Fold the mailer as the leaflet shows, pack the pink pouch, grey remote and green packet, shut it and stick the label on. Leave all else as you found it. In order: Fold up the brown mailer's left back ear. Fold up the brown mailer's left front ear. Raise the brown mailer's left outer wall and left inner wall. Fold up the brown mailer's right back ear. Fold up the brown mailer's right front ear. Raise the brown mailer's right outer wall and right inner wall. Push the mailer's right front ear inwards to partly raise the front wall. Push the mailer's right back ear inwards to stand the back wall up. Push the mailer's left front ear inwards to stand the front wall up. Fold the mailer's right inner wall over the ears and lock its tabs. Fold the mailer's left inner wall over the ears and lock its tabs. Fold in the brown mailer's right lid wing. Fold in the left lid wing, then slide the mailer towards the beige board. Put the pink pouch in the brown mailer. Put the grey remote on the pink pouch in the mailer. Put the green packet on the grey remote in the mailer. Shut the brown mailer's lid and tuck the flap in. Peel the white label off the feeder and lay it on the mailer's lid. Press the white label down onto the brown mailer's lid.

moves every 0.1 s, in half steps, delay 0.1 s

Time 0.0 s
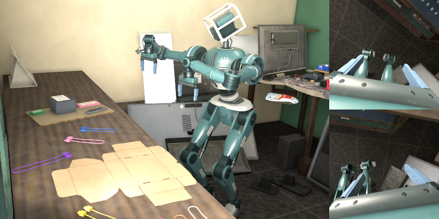C518 R478630835500600500429500571110e501608899 L540649754501600499429501570110e592608701

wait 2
B501502499
B503505498
B505508497
B507510496
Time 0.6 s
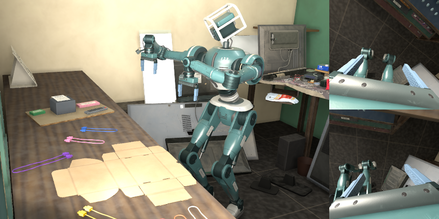C518 R479630834500600500430500571110e501608898 L540649752501600499429501571110e592608700

B508512496
B509514495
B510517494
B512519493
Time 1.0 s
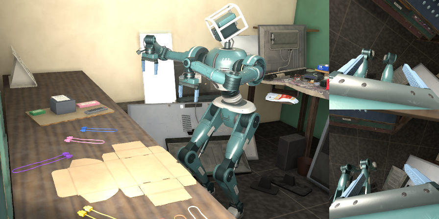C518 R480630829500600500431500572110e504608894 L540649747501600499430501572110e592608694

B514521492
B515522491
B516525490
B517527490
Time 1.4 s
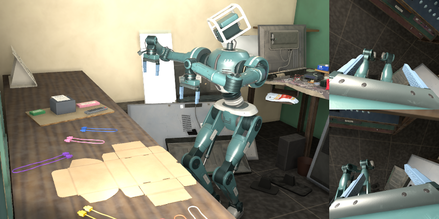C518 R483630823500600500432500574110e508608886 L541649739501600499432501573110e591608684

B519529489
B520530489
B521531488
B521533487
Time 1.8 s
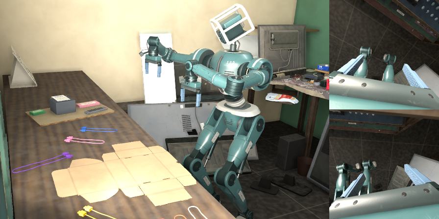C518 R486630811500600500435500576110e513608875 L542649725501600499434501576110e590608671

B522534487
B523536487
B524537486
B525538485
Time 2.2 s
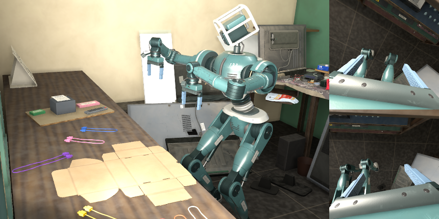C518 R490630798500600500438500578110e519608861 L542649710501600499438501578110e588608654

B526538485
B526539485
B526539485
B526540485
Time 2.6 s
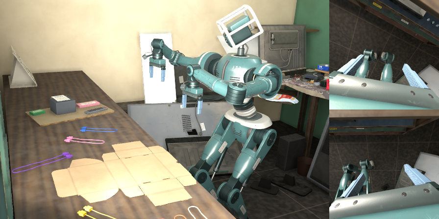C518 R493630784500600500442500581110e525608846 L541649694501600499441501581110e585608636

B526540485
B526540485
B527540485
B527540484
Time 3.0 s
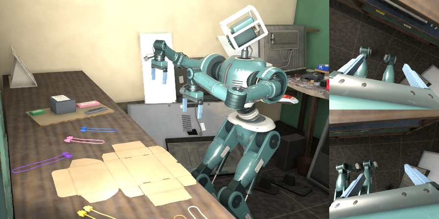C518 R496630769500600500445500584110e531608829 L540649676501600499445501583110e581608617

B526540484
B525540485
B525539486
B525538486
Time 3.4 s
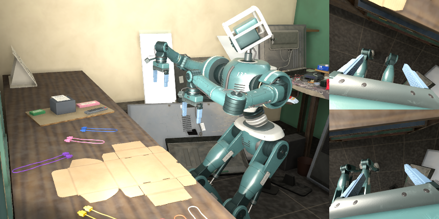C518 R499630754500600500449500586110e536608812 L538649659500600499449501586110e576608598

B525537486
B524536486
B523535486
B522534487
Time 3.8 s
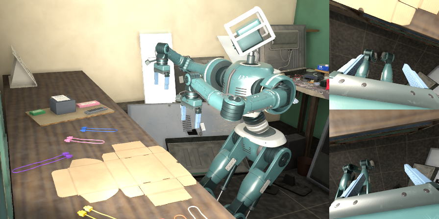C518 R500630739500600500453500588110e540608796 L535649644500600499452501588110e571608580

B521532488
B520531488
B519529489
B518528489
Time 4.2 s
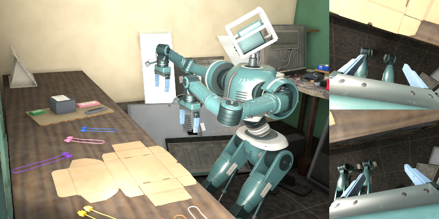C518 R501630727500600500456500590110e543608782 L532649630500600499456501590110e565608565

B517526490
B515524491
B514521492
B513519493
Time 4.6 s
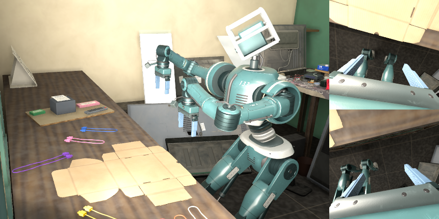C518 R501630718500600500459500591110e545608771 L530649620500600499458501591110e561608553

B512518493
B510516494
B508513495
B507510496
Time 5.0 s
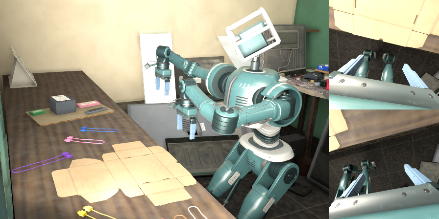C518 R501630711500600500461500592110e546608763 L528649613500600499460501592110e557608545

B505508497
B504506498
B502504499
hold
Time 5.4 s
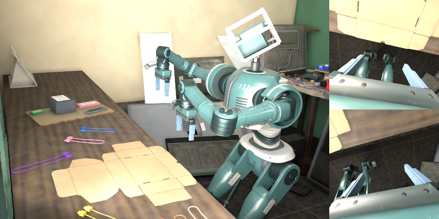C518 R501630708500600500461500592110e546608759 L527649610500600499461501592110e556608541

hold
L498500492500500500460
L484506454501500502460
L471510411500500504460
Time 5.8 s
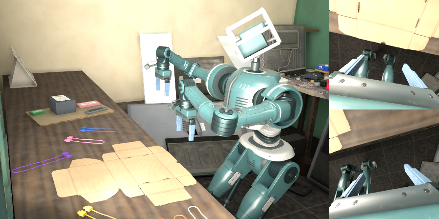C518 R501630708500600500461500592110e546608759 L527649608500600499461501592103e556608541

L466514389500500504460
L463514388500500504466
L458514391500500504500
L452514394499500507500
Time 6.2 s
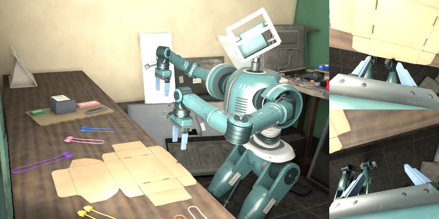C518 R501630708500600500461500592110e546608759 L519652585497600500461499592067e566610528

L447514397499500507500
L442516400498500505500
L433516404498498505500
L428518407499498507500
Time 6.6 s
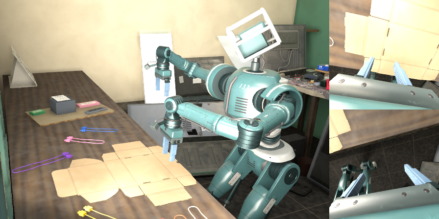C518 R501630708500600500461500592110e546608759 L507655563493600500461497592056e573611522

L422518413500500509500
L415518416498500510500
L407516423498500510500
L411516434500500509500
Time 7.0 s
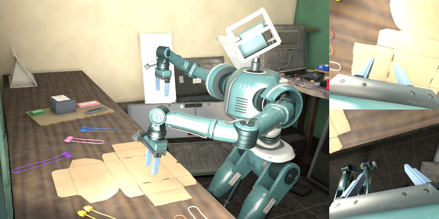C518 R501630708500600500461500592110e546608759 L490659544488599501460494592056e571612524

L443508460
L479502486
hold
L499500503498500501500
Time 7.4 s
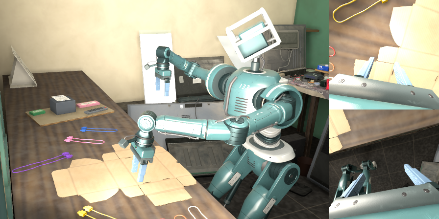C518 R501630708500600500461500592110e546608759 L480661537485599502461493592056e564612530

hold
hold
R500502500499502498500
R498504501497504499500
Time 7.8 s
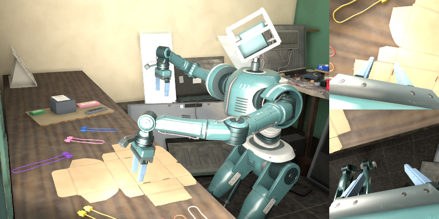C518 R501630708500600500462500592110e546608759 L480661537485599501461493592056e564612530

R499508503495504498500
R499510503495506498500
R497512504494508497500
R496514502493508495500e504518500
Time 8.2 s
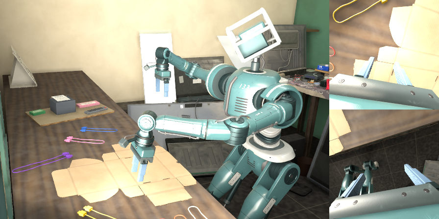C518 R501632709501600496466504594110e547609759 L480661537485599501461493592056e564612530

R496516502491510496500e504524500
R496518500488510495500e507526501
R494524497487510493500e507528501
R493528495486512494500e505530497
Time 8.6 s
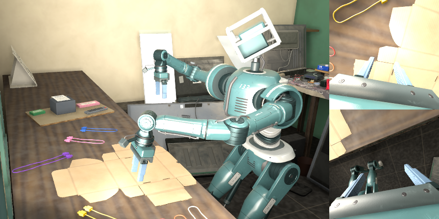C518 R500636709505599489473512595110e549614760 L480661537485599501461493592056e564612530

R493528490485512492500e505536497
R492530486484512491500e502536495
R489534479482510492500e497538490
R489536472482510492500e492542486
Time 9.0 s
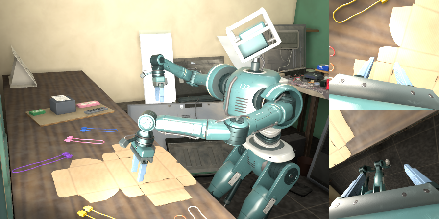C518 R498642707509597477483525595110e549621759 L480661537485599501461493592056e564612530

R488536465481508490500e489544483
R486536457480506488500e484544479
R486534448480504488500e480544475
R486534440480502488500e475544470
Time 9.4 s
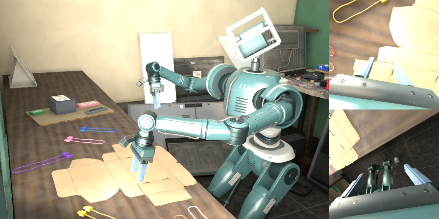C518 R495650699515591462491539591110e547630755 L480661537485599501461493592056e564612530

R486532431483500489500e470542466
R488528422483498489500e462538459
R489522415484496488500
R489518408485494490500
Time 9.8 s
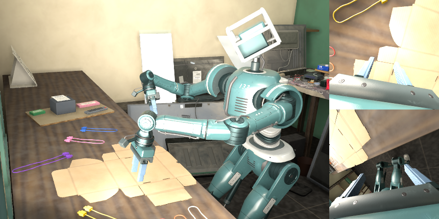C518 R493657684524584451494552585110e540638748 L480661537485599501461493592056e564612530

R492514404489492492500e452520449
R496510400492490493500e449510448
R498504399494486494500e446502445
R501500400497486495500e444496442
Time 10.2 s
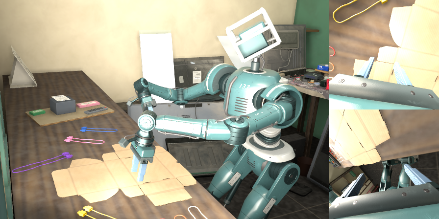C518 R491660663532578447492558581110e529643737 L480661537485599501461493592056e564612530

R505498402501486497500e446488441
R508496405503486501500e447480440
R509494411506484503500e447470440
R509494418510486506500e450464441
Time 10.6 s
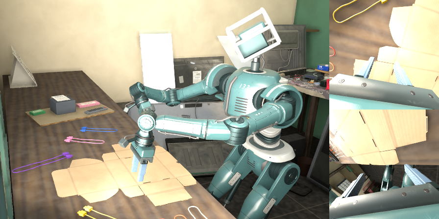C518 R491660644539578451485558580110e517641723 L480661537485599501461493592056e564612530

R508494426511488508500e455458442
R508494434512488510500e459452445
R506496443516490512500e465450446
R500496450516492514500e468444449
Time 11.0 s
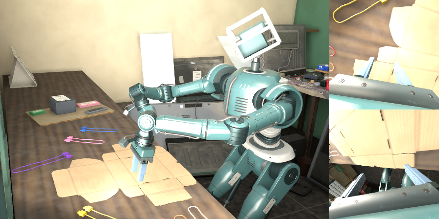C518 R493659626539585463473548583110e507632711 L480661537485599501461493592056e564612530

R496496459516492517500e473440453
R492496468517494518500e478442455
R489496474517496518500e484440461
R485496481517498518500e487438464
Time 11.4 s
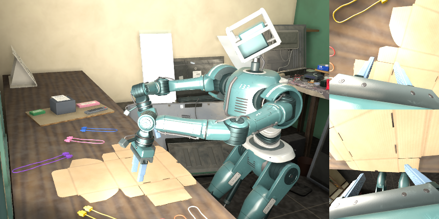C518 R492658617530593477463533587110e501620700 L480661537485599501461493592056e564612530

R481494485517500518500e492444468
R479492491515500519500e494446472
R477492494514500518500e498448476
R477492499514502518500e500454479
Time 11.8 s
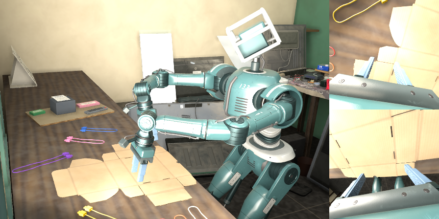C518 R487656615517598488459517590110e499607693 L480661537485599501461493592056e564612530

R477490499511502517500e502458483
R478490501509502513500e503462485
R479490502508502511500e503468485
R482492505506502511500e502476492
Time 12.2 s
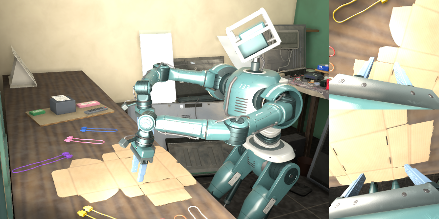C518 R482654614506600496460506591110e499598689 L480661537485599501461493592056e564612530

R488494502505502509500e502482492
R492496502503502505500e502486495
R494496501502500504500
hold
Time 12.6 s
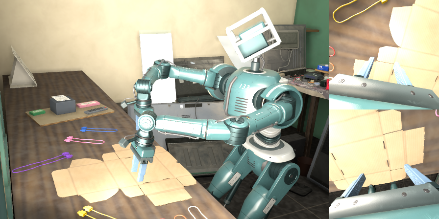C518 R480653615500600500461500592110e500594687 L480661537485599501461493592056e564612530

hold
R500508500 L500506500
R498544501 L502538504
R495582503 L504570507
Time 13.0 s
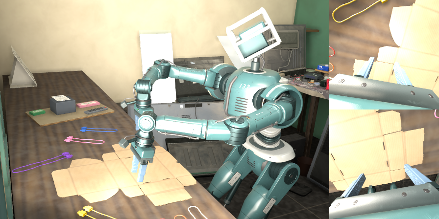C518 R480653615500600500460500592110e500593687 L480661537485599501461493592056e564612530

R495594503499502498500 L504570507
R496584502 L502552504
R499564503e498528492 L503542501
R500550500e500518496 L500540500
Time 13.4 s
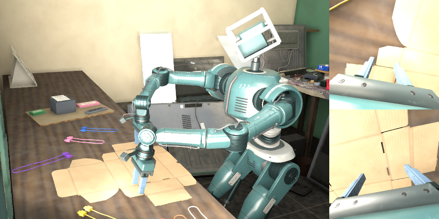C518 R479673616500600500461500592110e499603686 L481676538485599501461493592056e565618531

R499544498500500500500e499516494 L500524500
R500540500 L501508502
R500526500
hold
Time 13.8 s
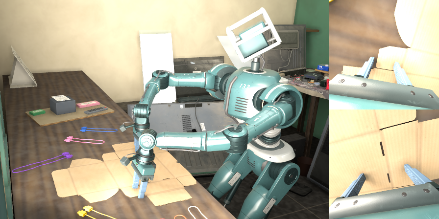C518 R479680616500600500461500592110e499606685 L481679538484599500460494592056e565620531

hold
R499522498 L493506513
R499530498 L487504523
R499532498 L487504523
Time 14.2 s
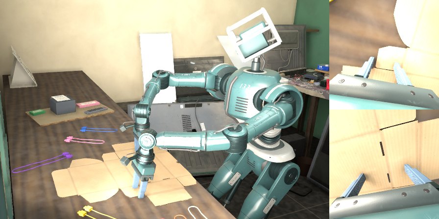C518 R479680616500600500461500592110e499607685 L481679539484599500461494592056e564620532

L492500511
L491486514
L491466516
L486452525
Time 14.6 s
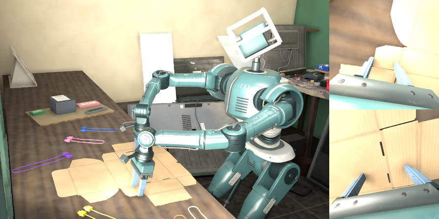C518 R479680616500600500461500592110e499607685 L480677540485599499460495592057e563620533

L481448537
L475448550508502502500
L471454561512502505500
L466470568514502506500
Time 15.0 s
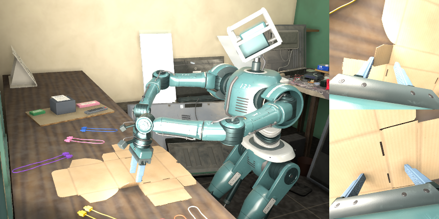C518 R479680616500600500461500592110e499607685 L478665546484599500460493592057e561614534

L465486571517500507500
L465504571520500508500
L467520565522500507500
L470538559523500508500
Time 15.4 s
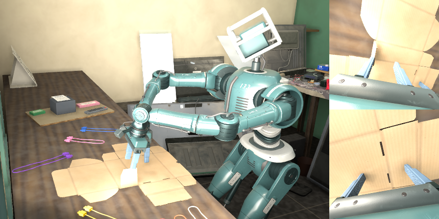C518 R479680616500600500461500592110e499607685 L471660561479597511461482590055e557612540

L475552550523500508500
L480558538519500506500
L486560525512500505500
L490552512503500501500
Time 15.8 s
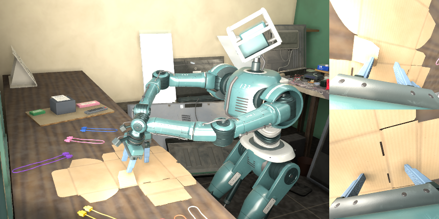C518 R479680616500600500461500592110e499607685 L467670571475594524462468587056e555619544

L495538503495500498500
L496520500
L501514497
L527496483503502496500
